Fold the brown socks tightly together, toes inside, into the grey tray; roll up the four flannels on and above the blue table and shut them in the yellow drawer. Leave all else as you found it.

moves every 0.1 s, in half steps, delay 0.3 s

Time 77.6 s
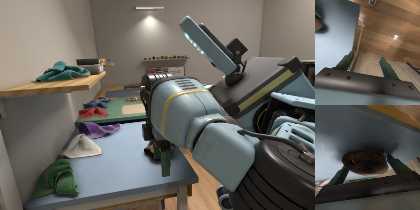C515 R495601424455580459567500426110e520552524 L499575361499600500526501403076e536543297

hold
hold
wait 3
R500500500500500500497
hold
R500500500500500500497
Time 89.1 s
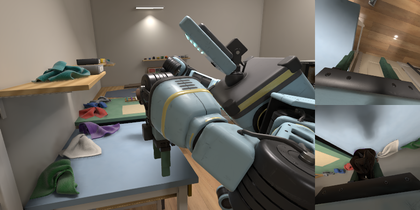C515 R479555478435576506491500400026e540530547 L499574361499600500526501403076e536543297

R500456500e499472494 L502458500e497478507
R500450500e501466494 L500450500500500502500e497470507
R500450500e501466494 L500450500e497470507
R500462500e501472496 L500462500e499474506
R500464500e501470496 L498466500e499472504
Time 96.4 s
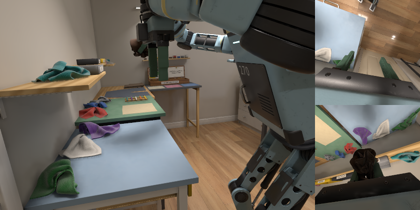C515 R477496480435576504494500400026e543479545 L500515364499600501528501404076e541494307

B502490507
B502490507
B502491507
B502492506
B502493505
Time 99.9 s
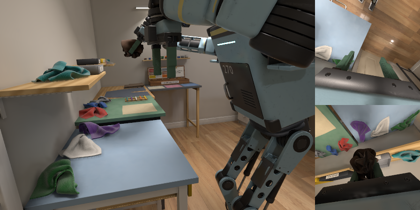C515 R465495487435576495508500400026e520479560 L503515375499600500541501409076e552494325

B500497502
B501495503
B501494504
B502493505
B502492506
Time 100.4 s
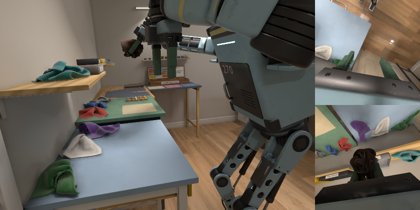C515 R464495487435576495508500400026e520478561 L503515375499600501542501409076e552494325

B502492507
B502491507
B503490507
B503490507
B502490508
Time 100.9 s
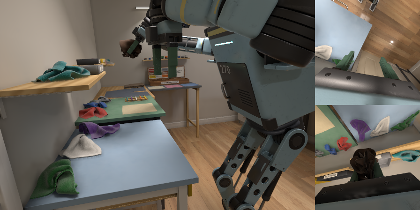C515 R462495488436576493511500401026e515478563 L504515377499600500544501410076e554494329

B502490508
B502491507
B502491506
B502492506
B502493506
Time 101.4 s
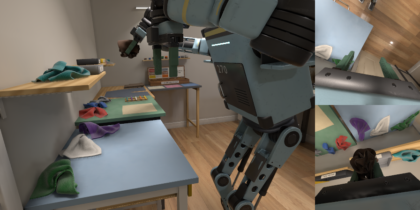C515 R460495489436576492513500401026e511478565 L504515379499600500546501411076e556494332

B502494505
B501494504
B501496503
B501498502
hold
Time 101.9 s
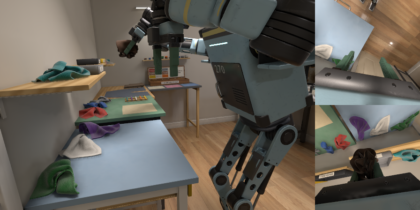C515 R457495490436576490515500401026e508478567 L505515381499600500548501412076e557494335

B500499500
B500497502
B501495504
B502493505
B502492505
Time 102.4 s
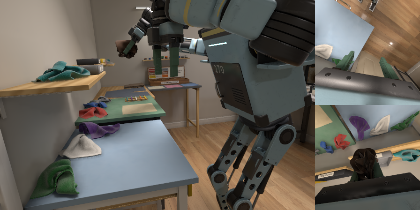C515 R457495490436576490516500401026e506478568 L505515381499600500549501413076e557494336

B502491506
B502491507
B502491507
B502491507
B502492506
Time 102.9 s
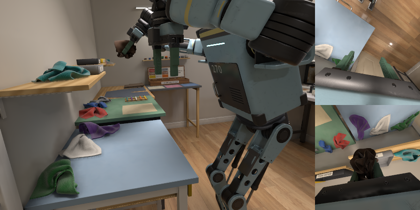C515 R455495491436576489518500402026e503478570 L505515384499600500550501414076e558494338

B502494505
B501496503
hold
hold
hold
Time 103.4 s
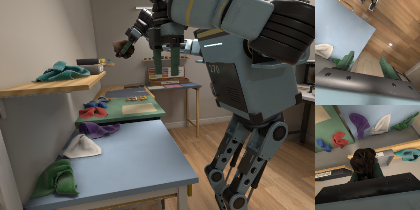C515 R453496492437576487520500402026e499478572 L505515386499600500552501415076e560494342

hold
hold
hold
hold
hold
hold
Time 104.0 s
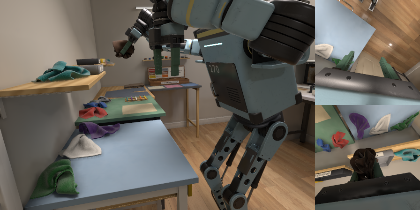C515 R453495492437576487520500402026e499478572 L505515386499600500552501415076e560494342

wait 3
R490496498
R476490497
R462486494
R453484492
R447484491
R447484491500498502500
R447488491
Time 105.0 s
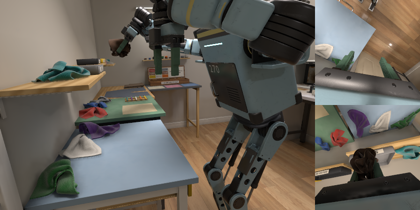C515 R447493491437576487520500402026e498478570 L505515386499600500552501415076e560494342

R447492489
R445496489
R445498489
R447500489
R447504489
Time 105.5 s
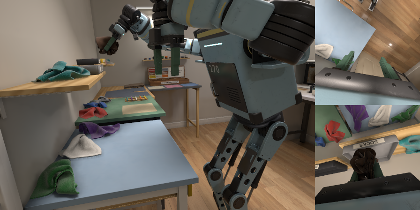C515 R432490488436576487521500402026e496477563 L505515386499600500552501415076e560494342

R448506487
R446508487
R446510487
R450514487
R450518487
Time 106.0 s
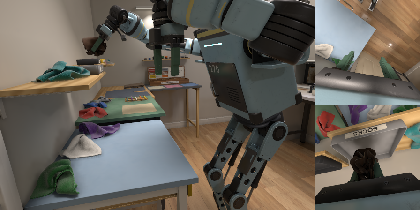C515 R417491485436576487521500402026e493476553 L505515386499600500552501415076e560494342

R453522488
R461532490
R471542494
R478550496
R484552497
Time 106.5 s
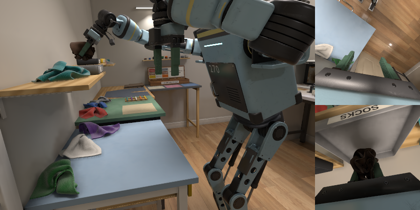C515 R403496481436576487521500402026e492477541 L505515386499600500552501415076e560494342

R492542498
R496530499
R498514500
hold
hold
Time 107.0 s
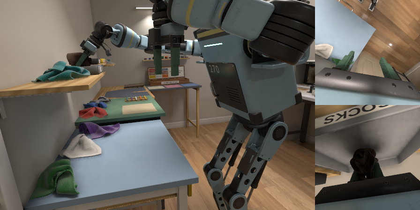C515 R399509480436576487521500402026e491483538 L505515386499600500552501415076e560494342

hold
R502500500
hold
R500502500
R500504500
R500506500
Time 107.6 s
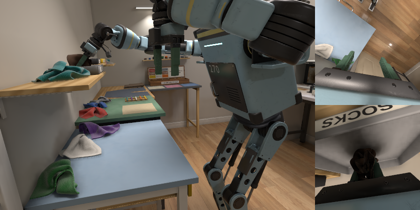C515 R399510480436575487521500402026e491484538 L505515386499600500552501415076e560494342

R500508500
R500508500
R500508500
R500508500
R500508500
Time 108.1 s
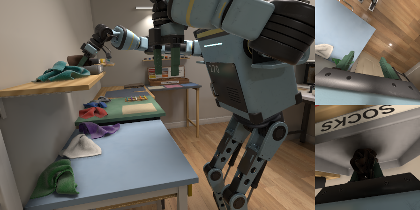C515 R399512480436576487521500402026e491485538 L505515386499600500552501415076e560494342

R500508502
R500510500
R500510500
R500510500
hold
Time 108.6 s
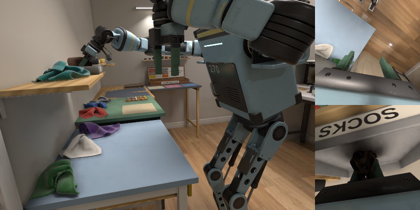C515 R399514480436575486521500402026e491486539 L505515386499600500552501415076e560494342

R500506500
R500500500
hold
hold
hold
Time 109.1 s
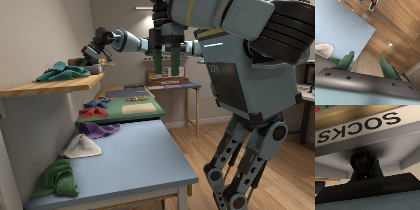C515 R399515480436575486521500402026e491487539 L505515386499600500552501415076e560494342

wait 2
R498500500500500500507
hold
R500500500
hold
R500500500500500500514
hold
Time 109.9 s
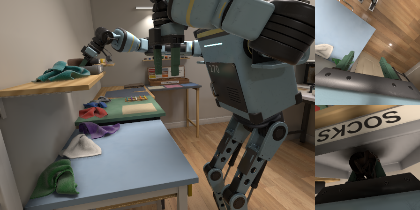C515 R399515480436575487521500402034e491487539 L505515386499600500552501415076e560494342

hold
hold
R500500500500500500514
hold
hold
hold
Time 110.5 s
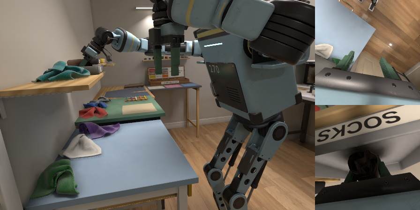C515 R399515480436575487521500402048e491487539 L505515386499600500552501415076e560494342

R500498500500500500514
hold
hold
hold
R500500500500500500515
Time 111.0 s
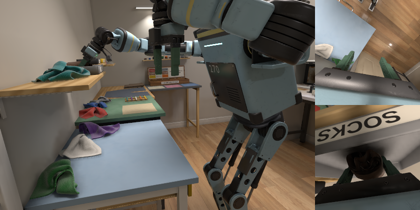C515 R399514480436575487521500402076e491487539 L505515386499600500552501415076e560494342

R500498500
R502490500500500500506
R506472501
R510456502
R514444503
R518440504500500500504
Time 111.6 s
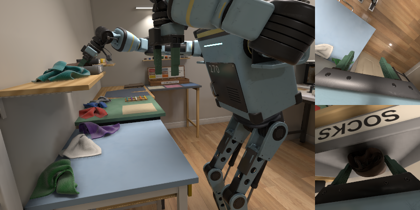C515 R399514480436576487521500402096e491486539 L505515386499600500552501415076e560494342

R523442507
R531450508
R539460516
R548470522
R552476525
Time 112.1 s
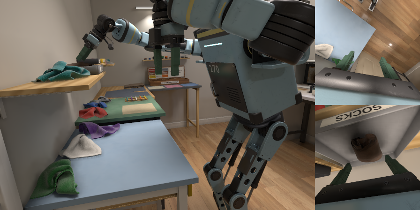C515 R404498482436575487521500402100e492478543 L505515386499600500552501415076e560494342

R554480528
R553486529
R553490529
R553496529
R555500532500502500495
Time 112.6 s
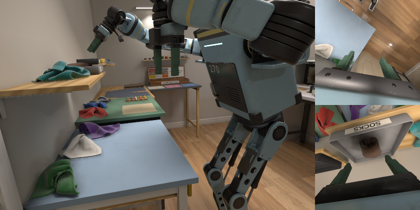C515 R416491487436575487521500402100e494476554 L505515386499600500552501415076e560494342

R555502532
R553502531
R552506533
R552510535500498498495
R550512535
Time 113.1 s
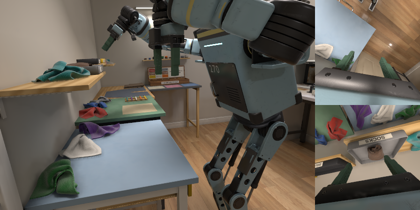C515 R433490497435575487520500402095e499477571 L505515386499600500552501415076e560494342

R544512532
R536514524
R523510515
R511506508
hold
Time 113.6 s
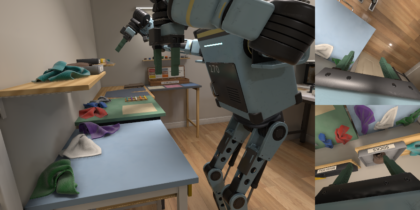C515 R445492505436575487521500402090e503479581 L505515386499600500552501415076e560494342

hold
hold
L498496502497506504500
L493492503492512507500e498484502
L489488504488518510500e498472502
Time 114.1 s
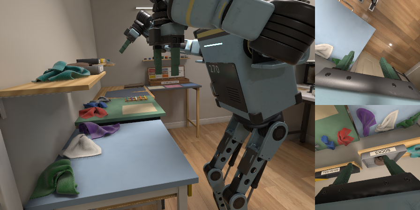C515 R448493507436576487521500402090e505480584 L505515386499600500552501415076e560494342

L487486505483522511496e495470503
L482486507483524513500e495468505
R500498500 L478484508483526513497e494464507
L476484507483526513500e494466507
L476486509483526513500e494470507
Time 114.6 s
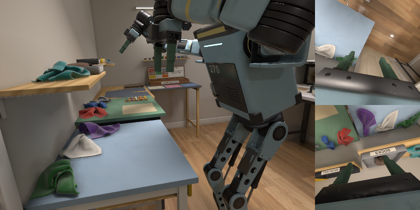C515 R448493507436576487521500402090e505480584 L503512387491599491539495408072e559489342

L473486511483526513500e494468509
L471484512483526513496e494470509
L469488512483524513500e490480510
L467488511485524513500
L465488513483526513500
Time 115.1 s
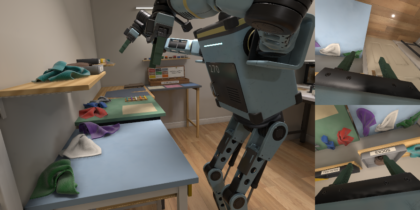C515 R448493507436576487521500402090e505480584 L496508389475595479517483403067e558480344

L463486513483526513496
L462488515483526513500
L460488514483524513500
L460488516483524513500
L460490516483526513496
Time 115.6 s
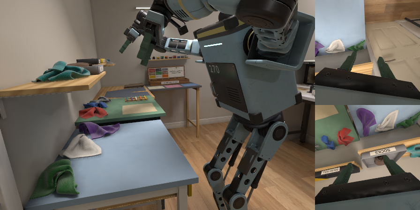C515 R448493507436576487521500402090e505480584 L486505392459587473496468405063e554477347

L458490516485526513500
L457492518485526513500
L457492518483526513500
L457492518483524513495e492496507
L455492519483526515500e492494509
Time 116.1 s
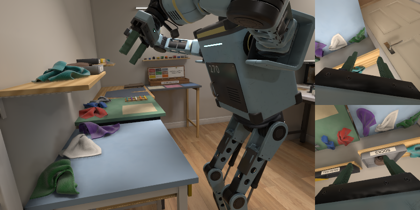C515 R448493507436576487521500402090e505480584 L475502397442577472479453414059e550476350

L455492521483526515496
L453494521483524513500
L449492520485524513496
L444494523485526513500
L440494524483526513496
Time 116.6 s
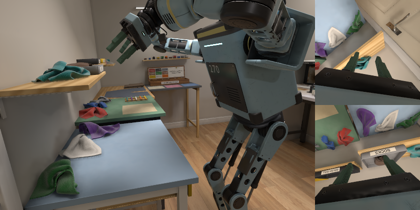C515 R448493507436576487521500402090e505480584 L463500402427564476467436430050e547476353

L438494524483526513500
L437496526483524513497
L437496526485524513500
L439496526485524511500e479502522
L451496520488518510500e484498519
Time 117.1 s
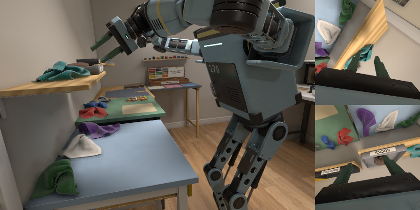C515 R448493507436576487521500402090e505480584 L446498409416552487460423450039e542478356

L464496515492512509500
L482500508495508503500
L496500501500502502497
L500498498500500500497
hold
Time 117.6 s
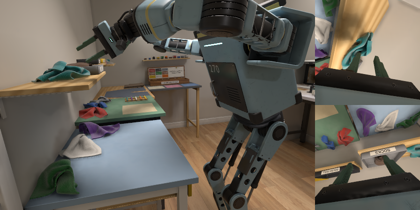C515 R448493507436576487521500402090e505479584 L433498414410543496460415466039e537479362

L500498500500500500500
hold
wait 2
L494502499
L488504498
L484508497
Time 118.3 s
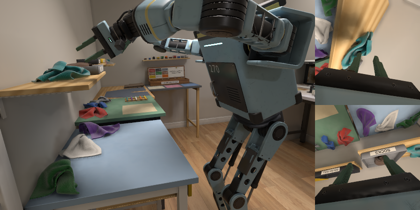C515 R448493507436576487521500402090e505480584 L433497414410543496460414467036e537479362

L480508498
L476508497
L476510497
L476510497
L476508497
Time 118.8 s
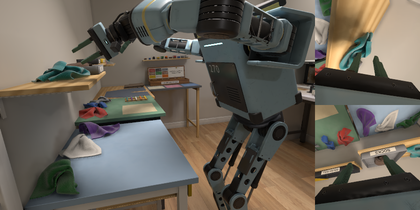C515 R448493507436576487521500402090e505479584 L428499413410543496460415467036e535481364

L477508495
L477508495
L478508497
L478510499
L476510497
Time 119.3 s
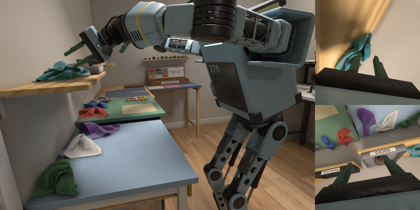C515 R448493507436576487521500402090e505479584 L422502412410543496460415467036e532483367

L476508497
L476504497
L476502499
L476500499
L476500497
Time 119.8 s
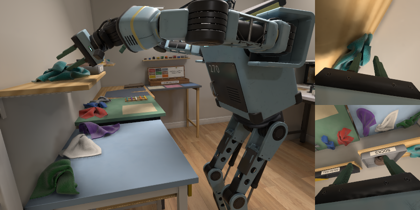C515 R448493507436576487521500402090e505479584 L415504412410543496460414467036e529484372

L480498498
L486498499e493492513
L492500500
hold
hold
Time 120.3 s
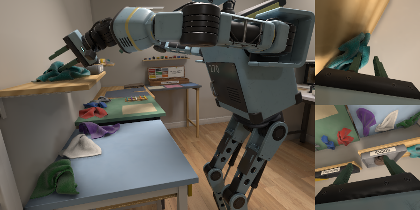C515 R448493507436576487521500402090e505480584 L409504411410543496460415467036e527484376

hold
L496500499
L492500498
L488500500
L486500499500500500494
L490500500
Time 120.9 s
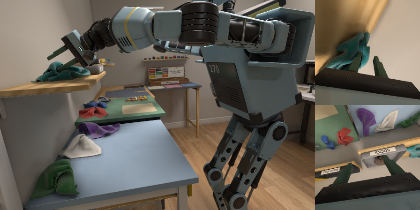C515 R448493507436576487521500402090e505480584 L408504411410543496460414467036e526484377

L496500499500498500491
L500502500
L500504500500500500491
L502506502
L502506500500500500494
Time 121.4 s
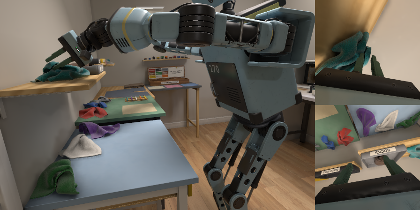C515 R448493507436576487521500402090e505480584 L406504411410543496461415466021e525484380

L504506503
L504508503
L504508503
L504506503
hold
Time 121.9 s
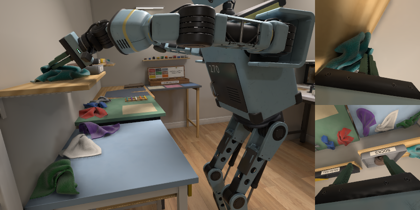C515 R448493507436576487521500402090e505480584 L407505412410543496461415466004e525485379

hold
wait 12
L502492498
L502482498
L505470497
L507464497
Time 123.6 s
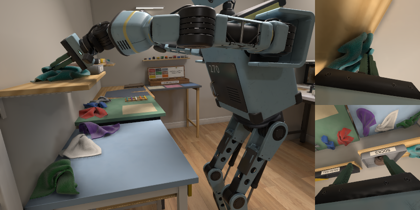C515 R448493507436576487521500402090e505480584 L407506412410543496460415466004e525485379

L509462498
L508462500500502498500
L510462500501502496500
L513462499501502496500
L516466499500502492500
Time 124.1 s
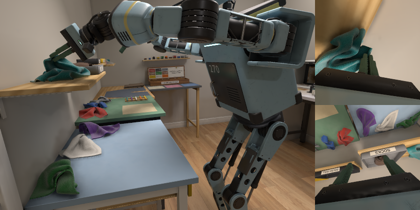C515 R448493507436576487521500402090e505480584 L409498411410544496460415466004e526481378

L519466498498504489500e504468501
L519468498497504487500e508468502
L521468498499502487500
L522468501499502487500
L523470499498502489500
